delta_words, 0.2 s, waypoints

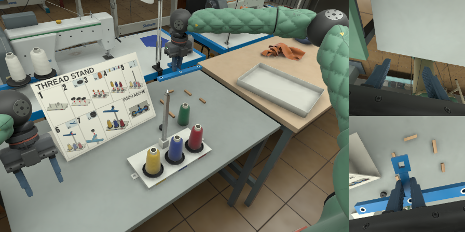R 52 543 926, 0 100 1, 83 0 56, 14. L -291 563 337, 26 90 -35, 81 0 59, 63. Base. Camera 745, 5 67 74, 100 -8 0

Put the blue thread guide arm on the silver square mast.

R left 1 up 37 near 38 ccw 1 close 14 L right 0 B500500500
